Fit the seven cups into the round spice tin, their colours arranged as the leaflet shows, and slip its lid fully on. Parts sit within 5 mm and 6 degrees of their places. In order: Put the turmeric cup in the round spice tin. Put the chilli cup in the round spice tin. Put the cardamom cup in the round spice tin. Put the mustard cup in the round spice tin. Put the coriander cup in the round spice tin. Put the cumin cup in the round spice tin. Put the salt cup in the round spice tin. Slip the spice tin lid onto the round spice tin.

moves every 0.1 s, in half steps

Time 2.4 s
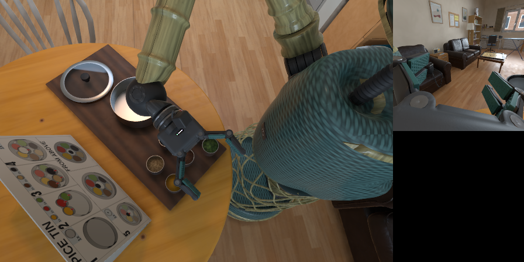C566 R524609273569507428430531436112e525550413

hold
B495500500
B482500500
B467500500
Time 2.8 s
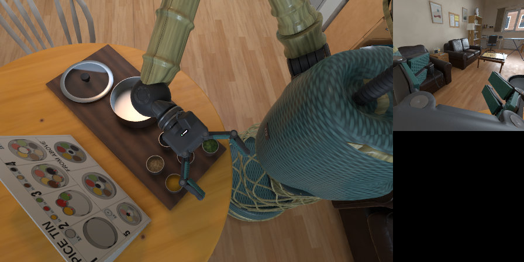C566 R529610273569507428430531436112e528550413

B457500500
B455500500
B459500500
B471500500
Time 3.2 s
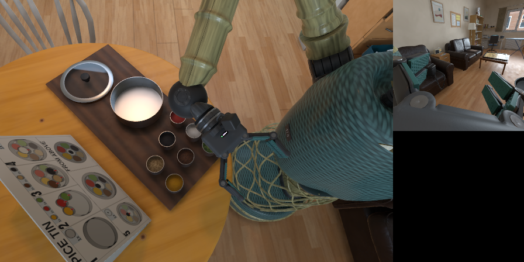C566 R548609273569508428430531436112e547550413

B486500500
hold
B498500500
B498500500
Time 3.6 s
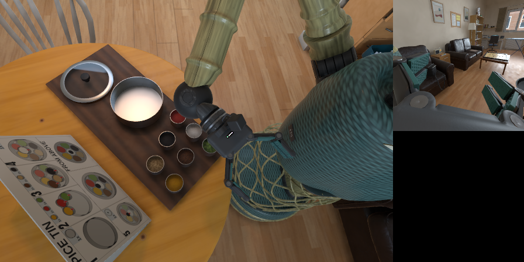C566 R550609273569507428430531436112e551550413

B497500500
B496500500
B496500500
B495500500
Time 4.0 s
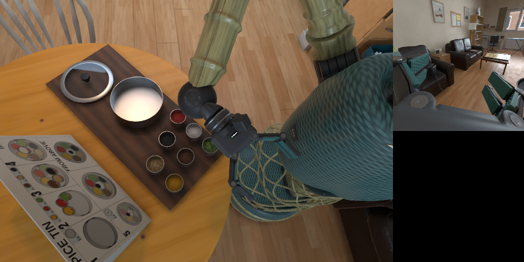C566 R552609273569507428430531436112e552550413

B494500500
B493500500
B492500500
B492500500
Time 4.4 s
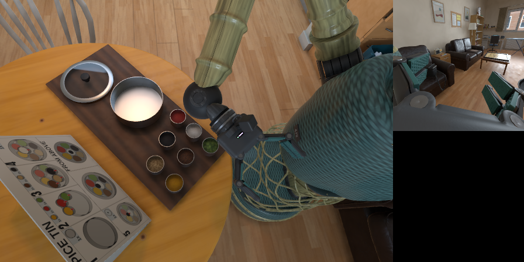C566 R555609273569507428430531436112e556550413

B491500500
B490500500
B490500501
B490500501
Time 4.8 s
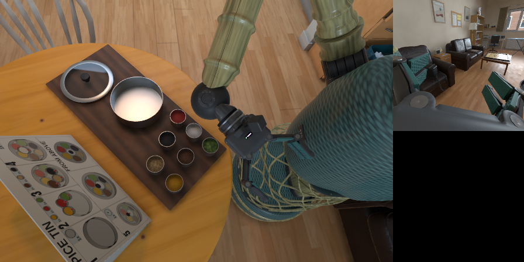C566 R560609273569507428430531436112e560550413

B490500500
B489500500
B489500500
B490500500
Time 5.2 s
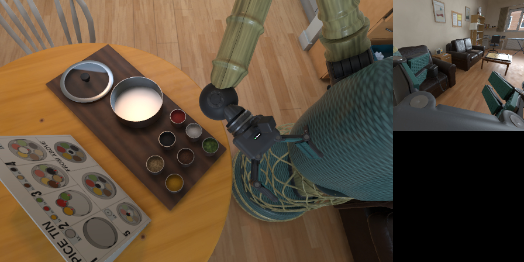C566 R565609273569508428430531436112e564550413

B490500500
B489500500
B490500500
B490500500
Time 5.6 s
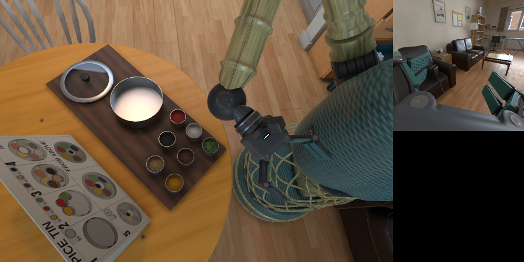C566 R569609273569508428430531436112e569550413

B490500500
B491500500
B492500500
B492500500
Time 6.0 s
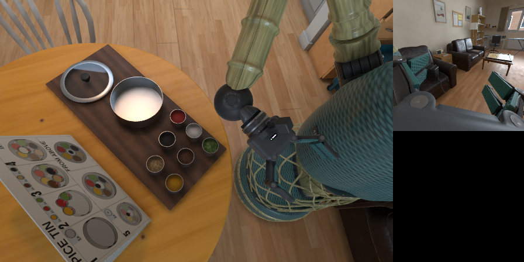C566 R573609273569507428430531436112e573550413

B493500500
B494500500
B495500500
B495500500
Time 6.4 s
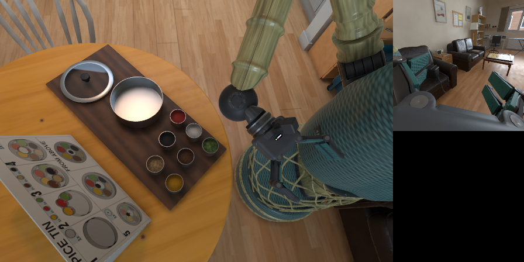C566 R575609273569507428430531436112e576550413

B496500500
B497500500
hold
B499500500
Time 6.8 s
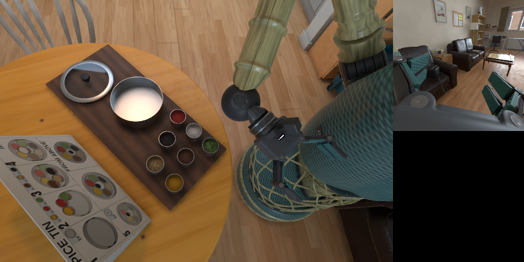C566 R577609273569507428430531436112e577550413

hold
hold
hold
hold
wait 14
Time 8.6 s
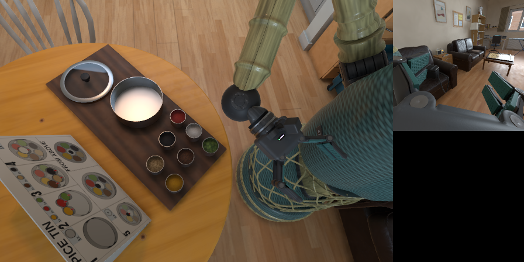C566 R577609273569507428430531436112e577550413

R478516502504512504495
R454532507509524505489
R445538510513530507500
R441540508513532507494
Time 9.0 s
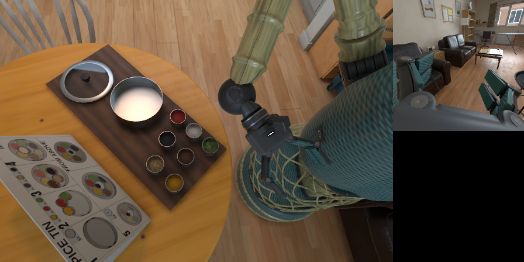C566 R568615274558514420421532448101e579549415

R439542509513534509500
R437544511515534508494
R439542510515534508500
R441542508515534508494
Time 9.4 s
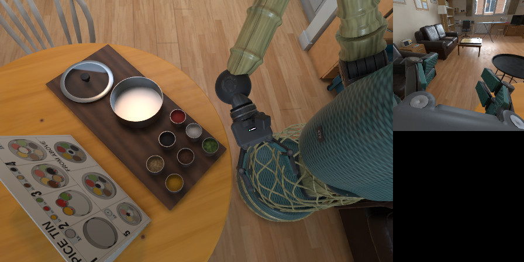C566 R555624276535525410409531473089e583547418

R439544508515534506500
R437542509513534507494
R437542511513534509500
R439542510515534508494
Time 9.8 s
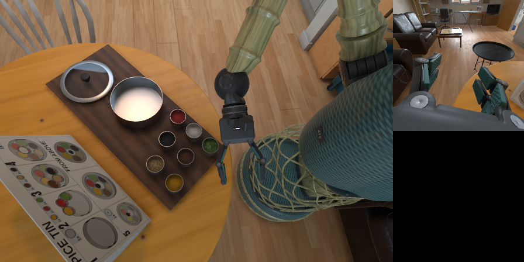C566 R543633278514534407404528496077e583548420

R439542510515534508500
R441540510513534509494e476532525
R455532509509526505500e473538529
R468522505506518503500
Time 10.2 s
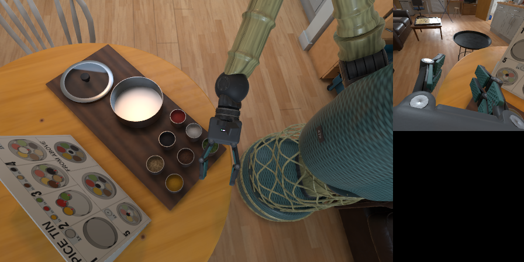C566 R529642281488543411405522524065e579553424

R474514503506516503500e475544533
R478516502506514503500e461572548
R478518504506512503494e445612570
R471520507506514503500e437638573
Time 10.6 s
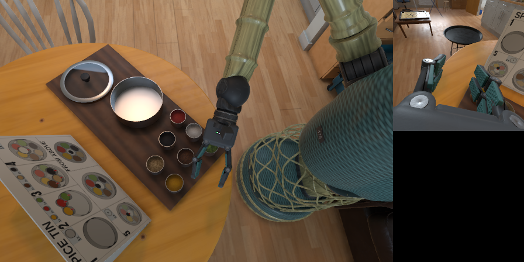C566 R524646281477547415408518534059e570569434

R465520510506518503500e451616549
R465518508505520506500e466578524
R462522506507520505494e469564509
R451534509509526507500e466564500
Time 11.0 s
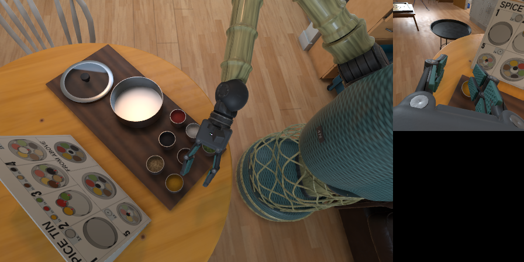C566 R516651283464551422413513548053e561588441

R441542512511532507494e465558488
R439540510513534507500e467544475
R445536508513530507497
R458532506509524507500
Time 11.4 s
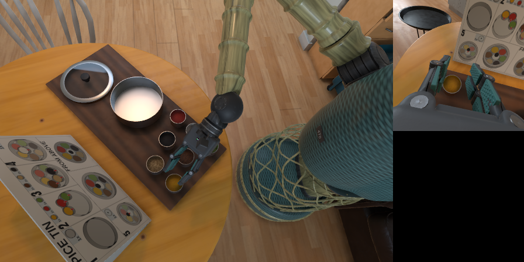C566 R503660286445555437426504568044e555598436

R472520505507518505500
R488510501
hold
hold
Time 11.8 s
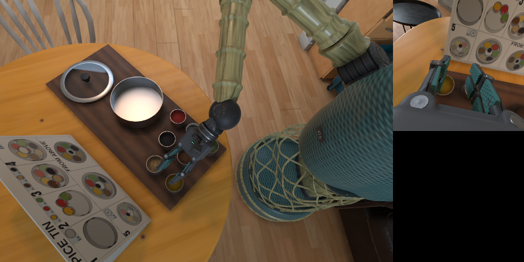C566 R499663287439555443432500573044e553599434

R496522498500500500479
R490546497500500500472
R490550497
R494542499
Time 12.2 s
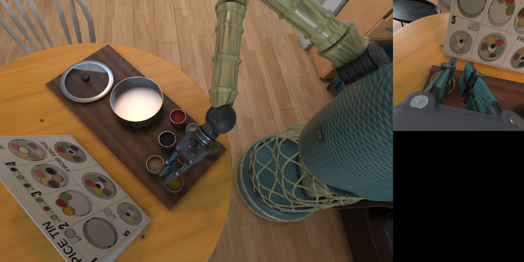C566 R497670286439555443432500573015e550605433

R500536500
R500532500
R500520500
hold
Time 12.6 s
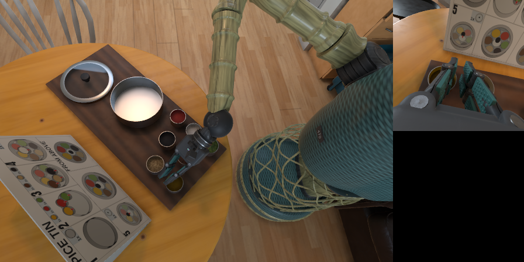C566 R497677286439555443432500573016e549610433

hold
R500498500500500500484
hold
hold
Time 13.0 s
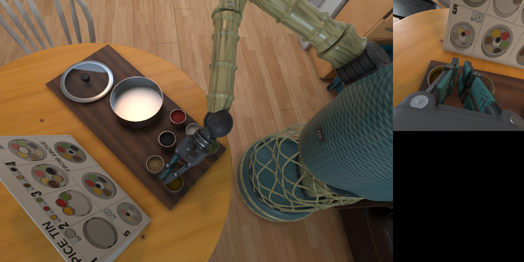C566 R497677286439555443432500573011e549610433

hold
hold
hold
R502470500
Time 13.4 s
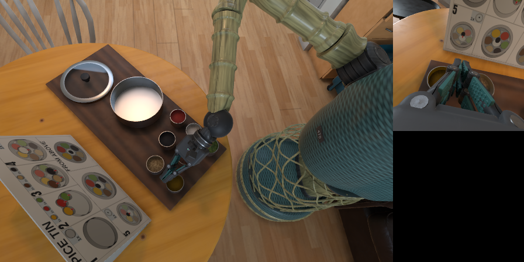C566 R497677286439555443432500573002e549610433

R500438500
R498416504
R493414513500502500500
R483432534500512500500
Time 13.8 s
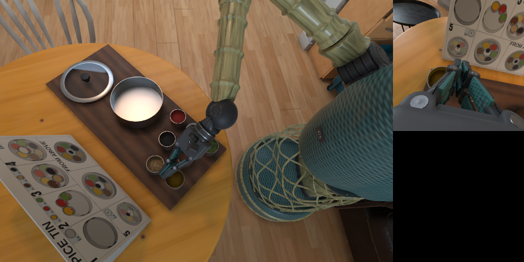C566 R496661288439555444432500574002e554597434

R475460551500524500500
R465484568500532500500
R460498579500536500500
R459502585500538500500
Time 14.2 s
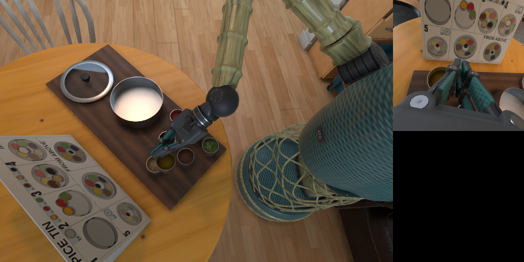C566 R489655302428555458450501586002e558595440

R458502583502538500500
R460502581502536500500
R464502576500534500500
R470502559500526500500
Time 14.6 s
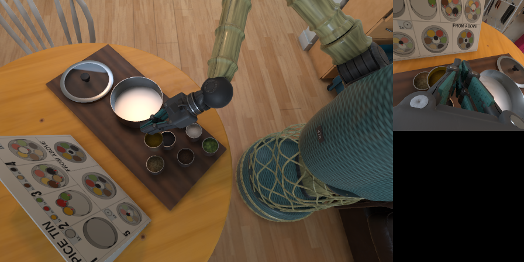C566 R480656320420556478474501597002e560595444

R480502538502518500500
R492500519
hold
hold
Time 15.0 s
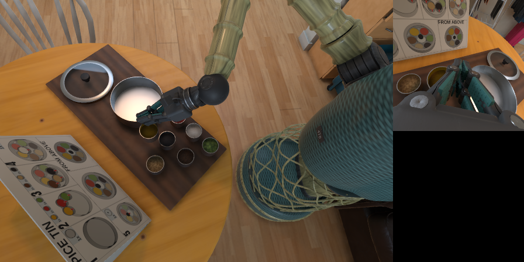C566 R478656326418556485482500598002e561594445

hold
hold
hold
R484500520
R464500544e511520531
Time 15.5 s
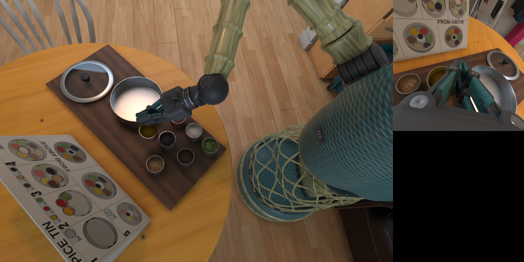C566 R477656327418556485482500598002e561595446

R450500564498502500500e519522542
R445500572498502502500
R445500570
R450502564
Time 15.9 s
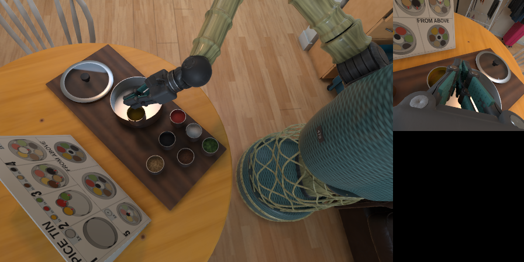C566 R465656342418555486483500599002e566599454

R465516546500502500500
R483530526
R495538509
R500540500
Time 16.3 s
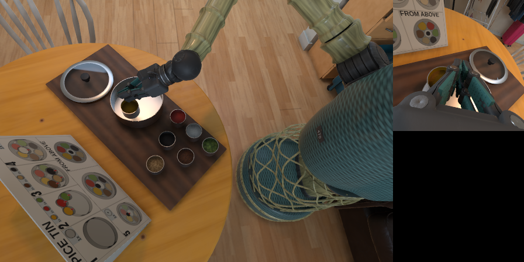C566 R460662349418555486484500599002e566603457

R500546498
R500552498
R500546498
R502532496
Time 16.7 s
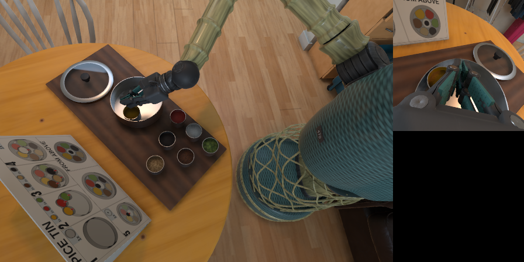C566 R460673349418555486484500599002e564608457

R502518496
R502510496500500500510
R500506498500500500508
hold
